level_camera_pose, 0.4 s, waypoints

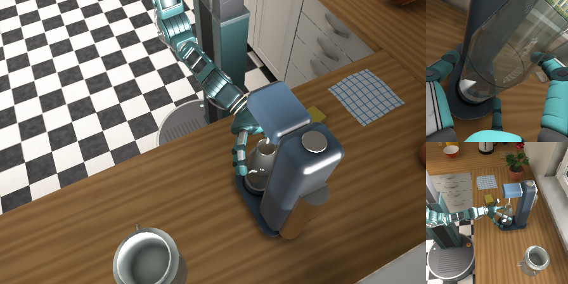R 76 720 336, 9 42 -91, -99 -2 -11, 127, tips 0 -77 152, 61 35 153, -59 34 152. Camera 1693, -4 86 50, 100 4 0
R519680334509542409401498489127t500500500i500500500m500500500

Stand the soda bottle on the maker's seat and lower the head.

R519679336509541409401498489126t500506500i501501500m498501500
